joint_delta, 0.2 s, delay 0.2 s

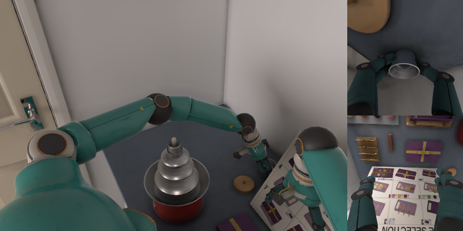R joints 104 53 -68 95 99 -96 -25, 493 -120 246, 0 0 -100, 0 100 0, 126, tips 0 -75 146, 12 74 147, -12 74 147. L joints 94 38 -100 46 -70 41 85, 711 172 23, 37 -20 -91, 48 88 0, 38, tips 0 28 145, 12 -27 146, -12 -28 146. Torso joints 457. Base. Camera 48 -389 924, 37 70 -62, 86 -50 -5

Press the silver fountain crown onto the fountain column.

L504504499507499502504485t500475491i500520494m500521494 B500500500
